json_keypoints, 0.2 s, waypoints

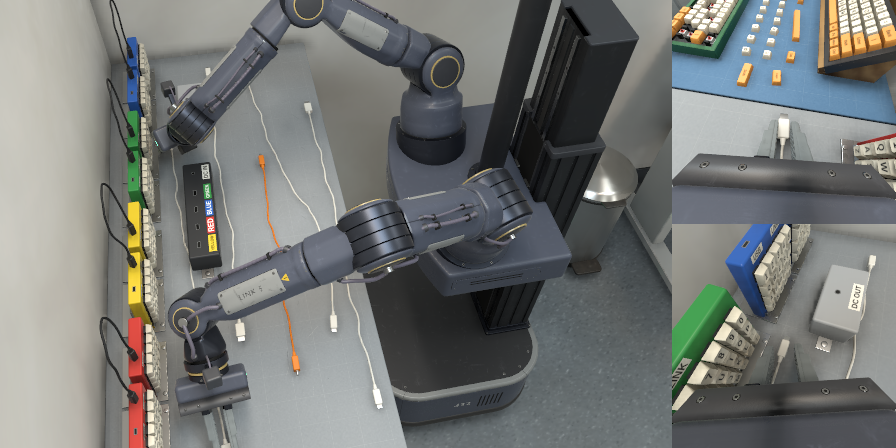R 641 -221 35, 28 -61 -74, -91 -42 0, 27. L 589 495 36, -5 70 -71, 100 8 1, 16. Base. Camera 493 912 1123, -12 -60 -79, -98 19 0
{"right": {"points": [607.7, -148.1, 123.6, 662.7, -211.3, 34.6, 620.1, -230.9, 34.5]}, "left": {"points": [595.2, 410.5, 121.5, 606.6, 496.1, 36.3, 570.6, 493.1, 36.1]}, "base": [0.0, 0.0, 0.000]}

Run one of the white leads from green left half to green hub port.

{"right": {"points": [608.9, -153.3, 105.2, 666.8, -218.6, 19.6, 624.6, -239.2, 19.7]}, "left": {"points": [595.2, 410.5, 121.4, 598.5, 495.5, 36.2, 578.6, 493.8, 36.1]}}
